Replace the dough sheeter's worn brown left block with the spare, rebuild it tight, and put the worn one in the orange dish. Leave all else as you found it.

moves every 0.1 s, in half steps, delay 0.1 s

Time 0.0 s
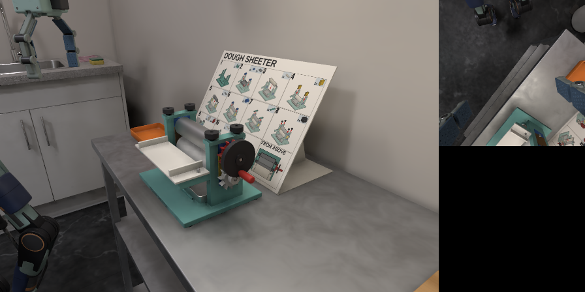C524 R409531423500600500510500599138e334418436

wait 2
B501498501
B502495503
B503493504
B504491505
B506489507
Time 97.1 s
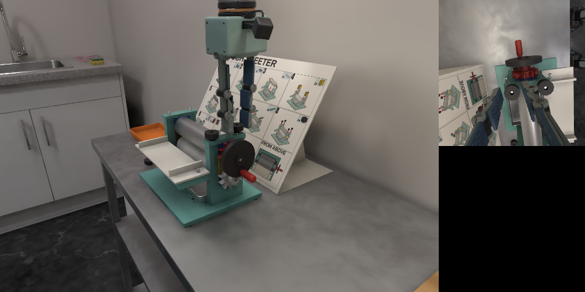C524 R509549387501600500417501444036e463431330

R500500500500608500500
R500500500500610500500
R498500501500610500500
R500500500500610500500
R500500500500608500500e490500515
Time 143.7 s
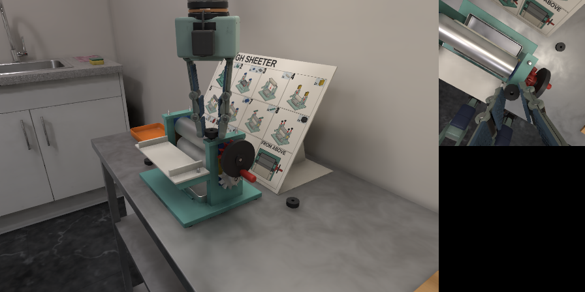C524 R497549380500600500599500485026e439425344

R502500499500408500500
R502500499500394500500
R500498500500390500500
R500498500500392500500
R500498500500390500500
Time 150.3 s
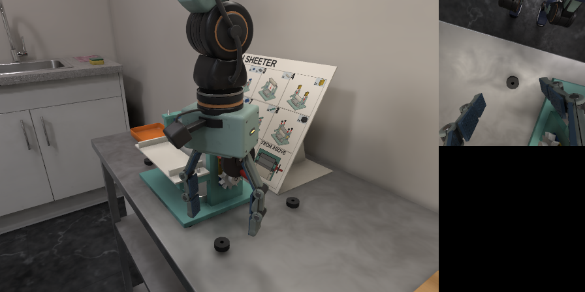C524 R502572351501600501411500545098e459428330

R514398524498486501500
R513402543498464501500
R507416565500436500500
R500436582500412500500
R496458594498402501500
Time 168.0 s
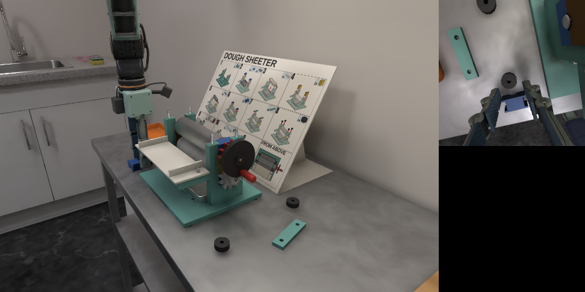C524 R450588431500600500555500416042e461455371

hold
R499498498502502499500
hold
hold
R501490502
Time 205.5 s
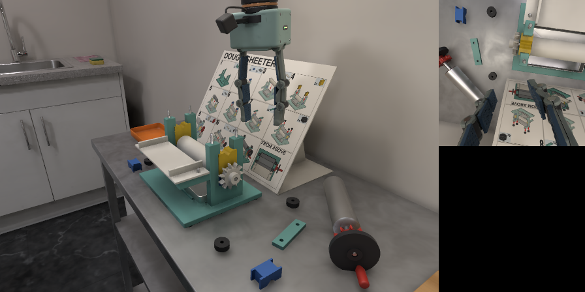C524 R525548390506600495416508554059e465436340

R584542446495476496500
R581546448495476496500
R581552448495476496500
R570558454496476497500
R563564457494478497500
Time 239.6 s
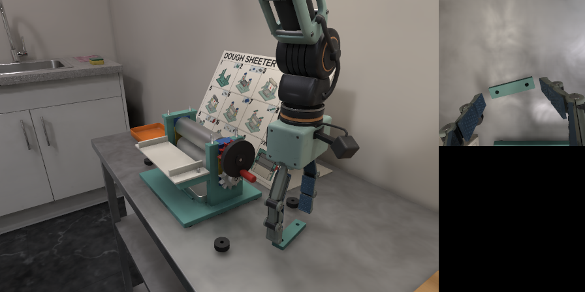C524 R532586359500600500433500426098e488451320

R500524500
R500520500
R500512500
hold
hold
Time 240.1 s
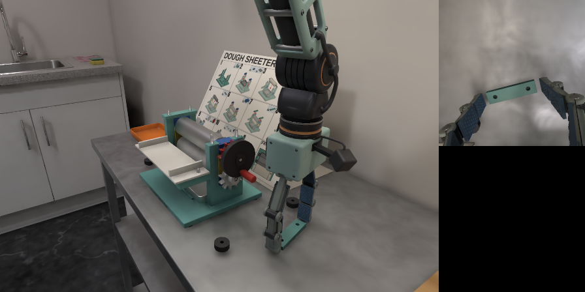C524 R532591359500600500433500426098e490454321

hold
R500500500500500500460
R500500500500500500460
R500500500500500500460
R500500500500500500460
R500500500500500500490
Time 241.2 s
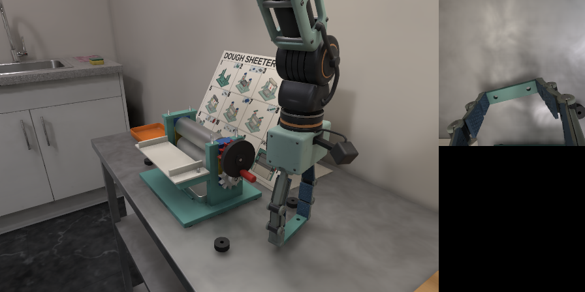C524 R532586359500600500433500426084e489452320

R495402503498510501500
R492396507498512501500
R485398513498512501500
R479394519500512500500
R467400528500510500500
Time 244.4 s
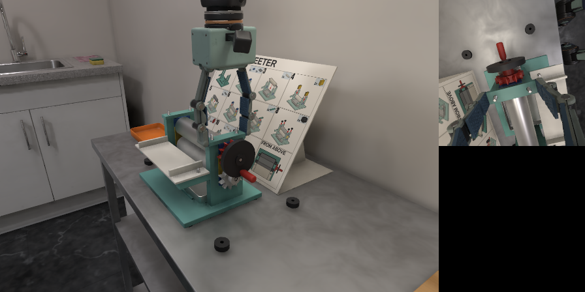C524 R504554384500600500416500445084e462430328

hold
R500500500
hold
hold
R500490500
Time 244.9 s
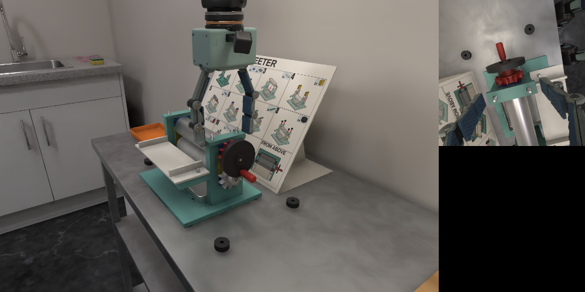C524 R504554384499600500416499446098e463430329

R500474500
R502466495502504499500
R503470485500508500500
R505476465500526500500
R508484441500556500500
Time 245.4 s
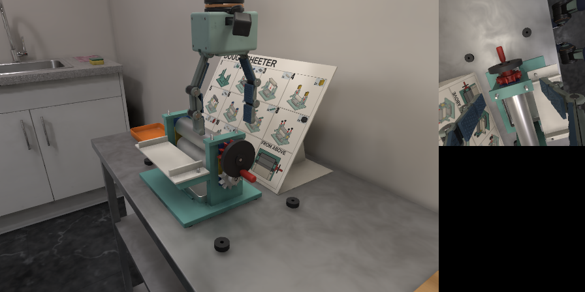C524 R504547381500600500413500450098e459427326

R509498419500580500500
R509518410500592500500
R504542413500594500500
R497564426501590502500
R490582446500564500500
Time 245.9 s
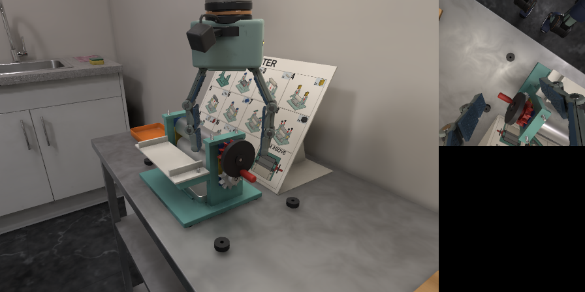C524 R505552359500600501404500527098e452423321

R486592462500528500500
R485594477
R488592484
R493578492
R496554497
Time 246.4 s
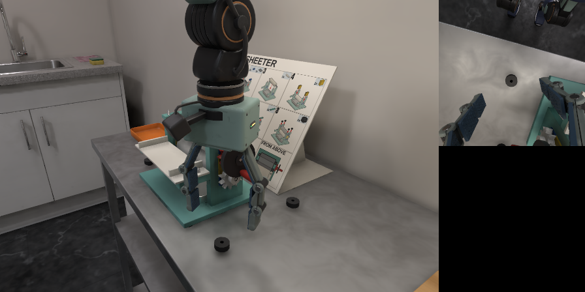C524 R502579351500600501411499546098e467432326

R497534499
hold
hold
hold
hold
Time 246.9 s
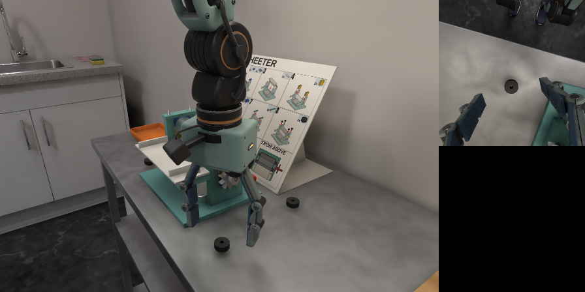C524 R501583351500600501411500546098e470434328

R502510499500514500460
R501522497500526500460
R500530500498520501460
R500528500500508500460
R498518501500502500460
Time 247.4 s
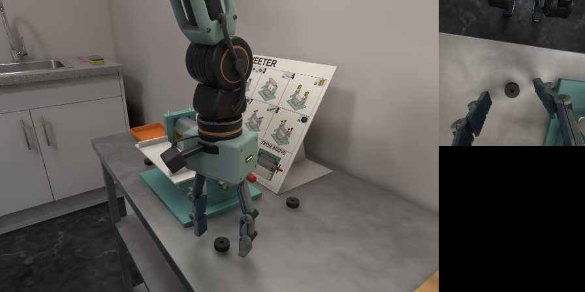C524 R501589351500600501418499557064e473438331

R499506498500500500472
hold
hold
R500500500500500500464
hold
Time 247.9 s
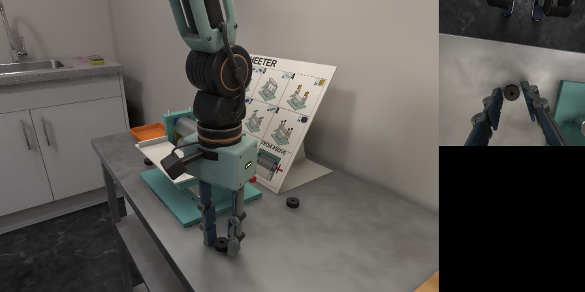C524 R501590351500600501418499557034e473438332

hold
hold
hold
hold
R500496500500498500500
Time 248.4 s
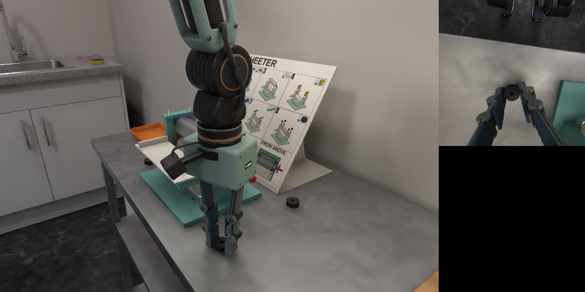C524 R501590351500600501418499557025e473438332

R500478500500494500500
R500456500500484500500
R498434501499450498500
R498420501499418498500
R496412497500402500500
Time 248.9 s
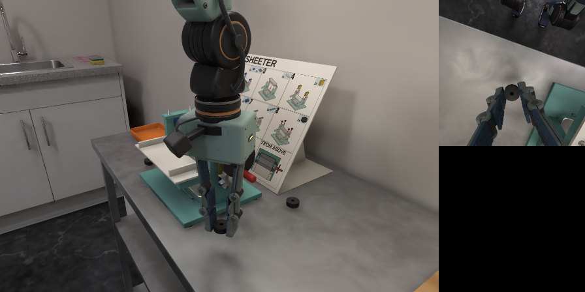C524 R501576351501600501403501525025e465430324

R494408497498394501500
R492410502498394501500
R492410511498392501500
R492416530499394503500
R493428550499396503500
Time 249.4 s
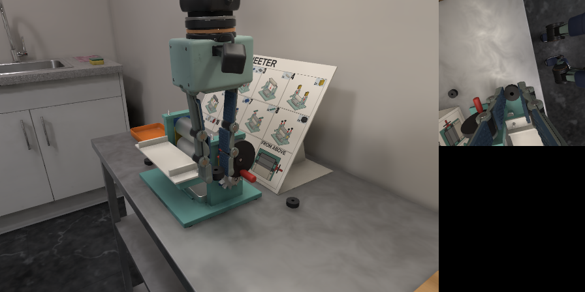C524 R499551354501600500428501431025e450421312

R494444570498392501500
R492464583501394502500e531514498
R492488587501398502500
R496504583501406502500
R497518564503434501500
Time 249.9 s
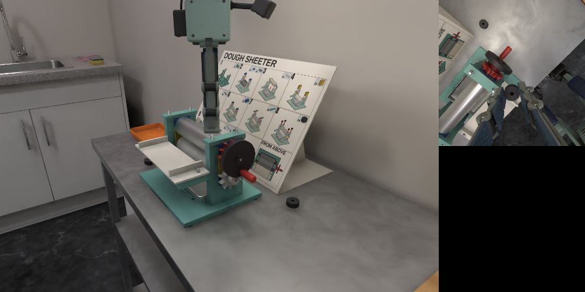C524 R498543372500600499508499400025e455424312

R497522539502464499500
R497514515502486499500
R498504505
hold
hold
R502504499
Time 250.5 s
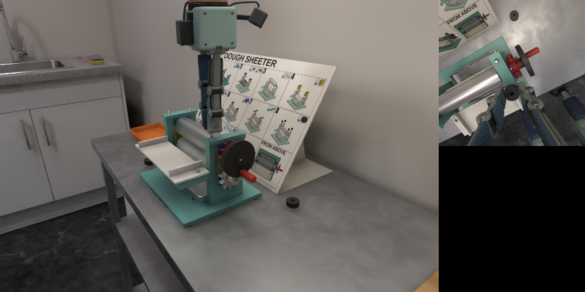C524 R498546380500600500533500406025e463429315

R502506499
R500508500
R499508498
R500508500
R500508500
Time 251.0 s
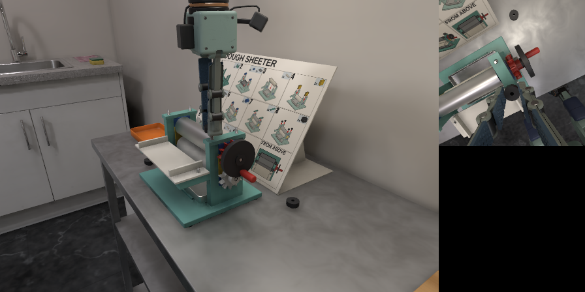C524 R498548380500600500533500405025e464429316

R500508500
R500508500
hold
hold
R500504500499524498500
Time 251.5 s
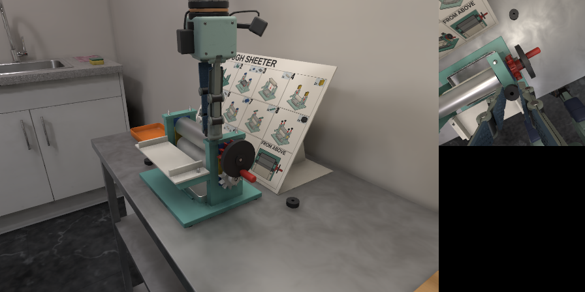C524 R498549380500600500533500405024e465430316

R500504500499550498500
R502504499500578500500
R502504499500600500500
R500504500500610500500
R500504500500614500500
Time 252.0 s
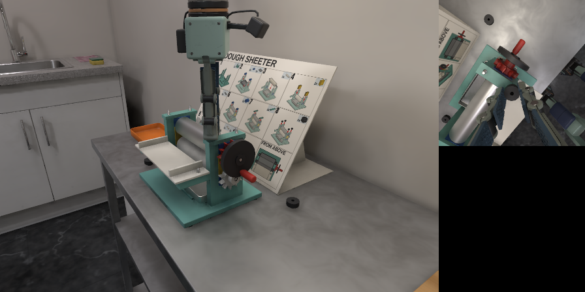C524 R498549380500600500479500402024e461428319

R500504500500610500500
R502504499500610500500
R502504499500610500500
R500504500500614500500
R502504499500614500500
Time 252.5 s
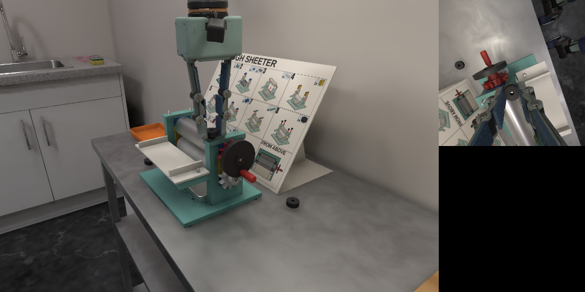C524 R498549380500600500405500469024e455425325

R502504499500610500500
R502504499500610500500
R502504499500614500500
R502504499500610500500
R502504499500610500500
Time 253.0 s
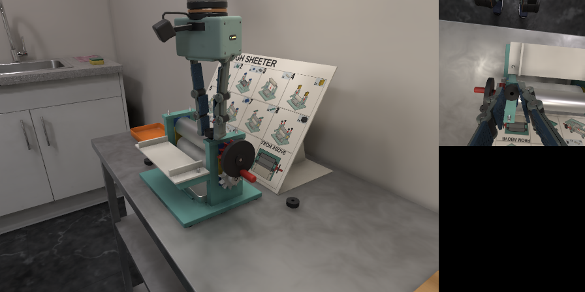C524 R497549380500600500433500575024e450424331

R502504499500612500500
R502504499500612500500
R502504499500612500500e492500511
R502504499500612500500
R502504499500612500500
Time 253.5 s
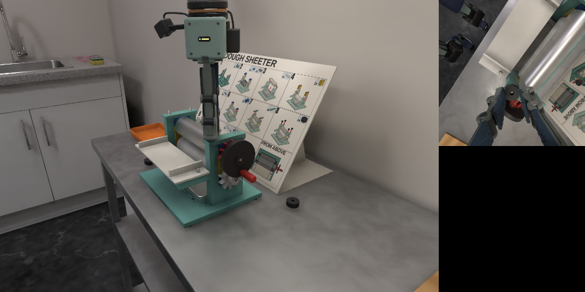C524 R497549380500600500521500598024e447424334

R501504497499610498500
R501504497499610498500
R501504497500612500500
R501504497499614498500
R501504497499602498500
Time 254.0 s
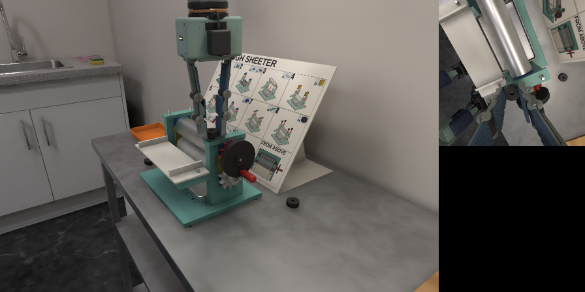C524 R498549380500600500595500530024e444424338

R501504497500564500500
hold
hold
hold
R501504497500500500512
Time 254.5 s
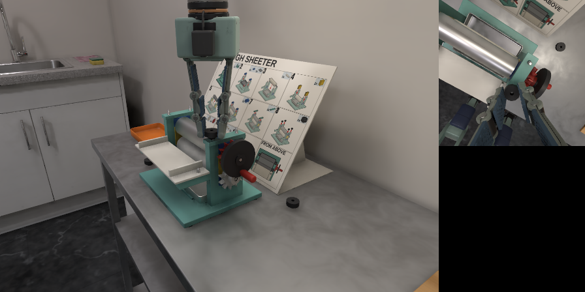C524 R498549380500600500598500482024e442424340

R501504497500496500500
R501504497498478501500
R500500500498452501500
R500500500500424500500
R500500500502402499500
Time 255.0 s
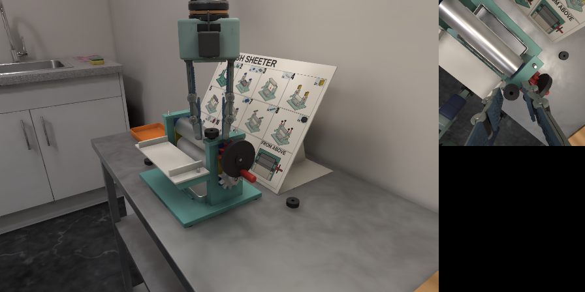C524 R498550380500600499599500517037e444424339

R500500500500392500500
R500498500500390500500
R498500501500392500500
R500500500500390500500
R500500500498390501500
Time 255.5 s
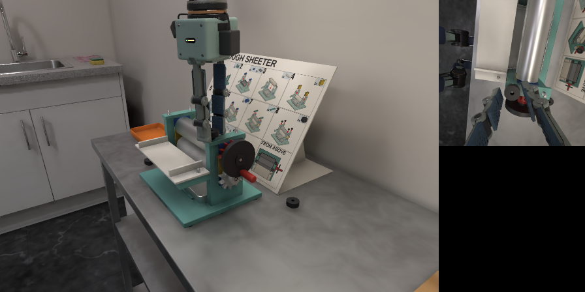C524 R497550380501600500545500589037e446424336

R500500500498392501500e520502482
R500500500500390500500
R500500500501392502500
R498500501499390503500
R500500500498388501500
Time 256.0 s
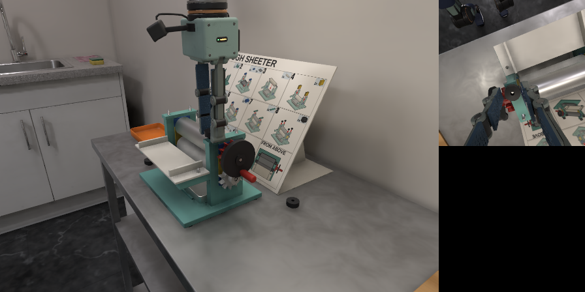C524 R498550380500600500446500584037e450424331

R500500500500390500500
R500500500500392500500
R500500500500392500500
R500500500500392500500
R500500500500390500500
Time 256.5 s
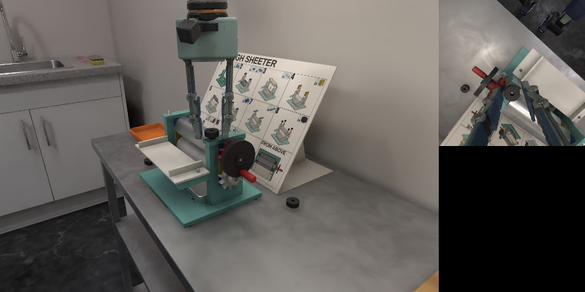C524 R498550380501600500401501485037e454425326

R500500500500388500500
R500500500501392502500
R500500500498392501500
R500500500500392500500
R500500500500390500500
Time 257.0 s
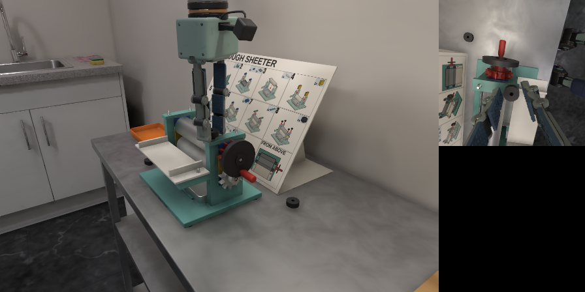C524 R498550380500600499455500411037e458426322

R502500499500392500500
R500500500500400500500e528514473
R500500500500438500500
R500500500500478500500
hold
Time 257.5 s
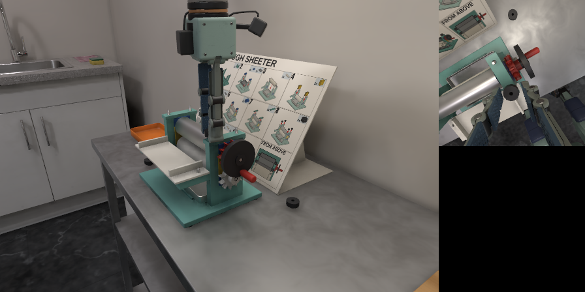C524 R498550379500600499533499406037e465429316

hold
R500500500500502500464
R500500500500506500500
R500500500500524500500
R499500498500548500500
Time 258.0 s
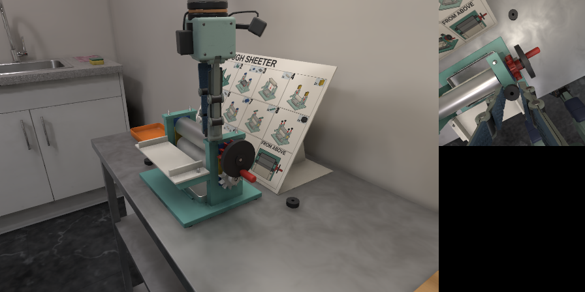C524 R498550380500600500525499403027e464429317

R499500498500576500500
R499500498500600500500
R499500498500608500500
R500500500500608500500
R500500500500608500500
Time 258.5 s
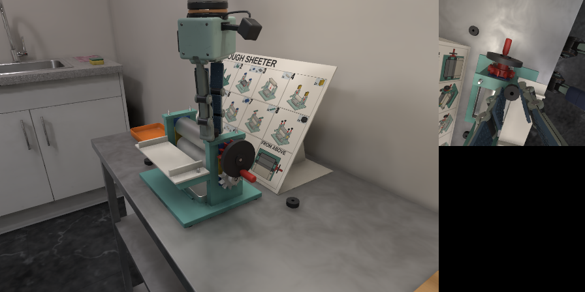C524 R498550380500600500449500414026e459427321

R500500500500610500500
R500500500500612500500
R500500500500612500500
R500500500500610500500
R500500500499608498500
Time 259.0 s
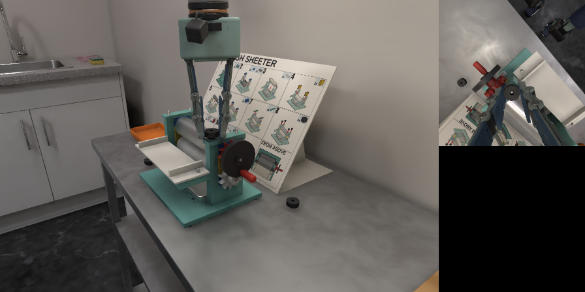C524 R498550380500600500400500502026e454425327

R500500500499610498500
R500500500499610498500
R502500499499610498500
R502500499499610498500
R500500500499610498500
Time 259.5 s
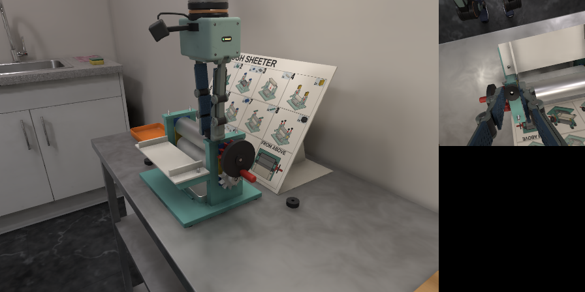C524 R498550380500600500451500587026e450424331

R500502500499610498500
R500502500499610498500
R502502499499608498500
R502502499500610500500e492500509
R502502499500612500500
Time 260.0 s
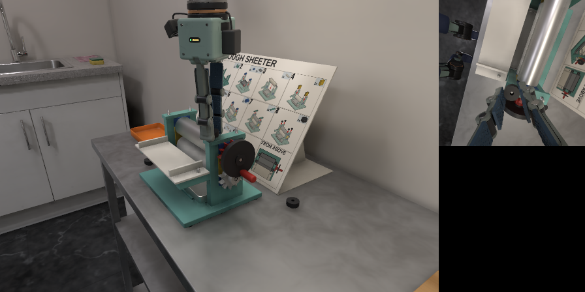C524 R498550380500600500560500580026e446424336

R500502500500610500500
R500502500500610500500
R500502500500610500500
R500502500499604498500
R500502500499566498500
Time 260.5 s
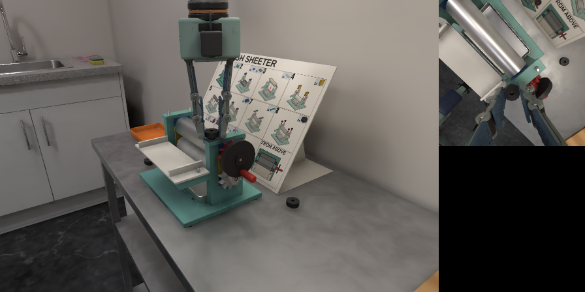C524 R498550380500600500600500499026e443424339

hold
hold
hold
R502502499500500500510
R500502500500494500500
R500500500499474498500
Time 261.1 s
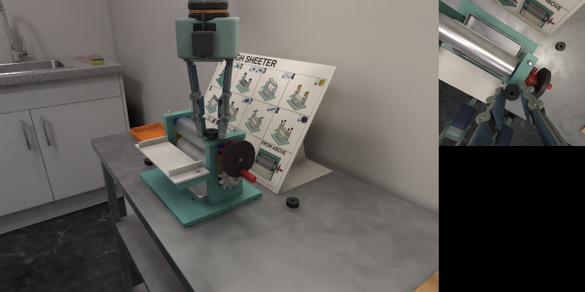C524 R498550380500600500598500481026e442424341

R500500500499452498500
R500500500500424500500
R500500500500400500500
R500498500500392500500
R500500500500394500500
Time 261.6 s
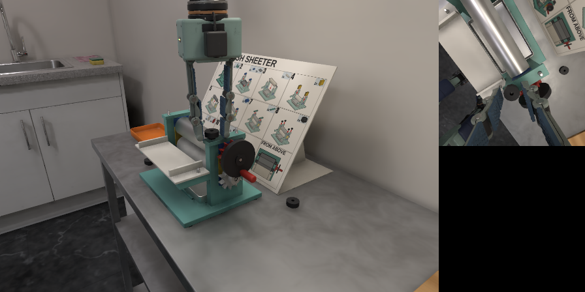C524 R498550380501600499593500537036e444424338

R500500500498392501500
R500500500498390501500
R500500500501390502500
R500500500501390502500
R502500499500390500500e519502480
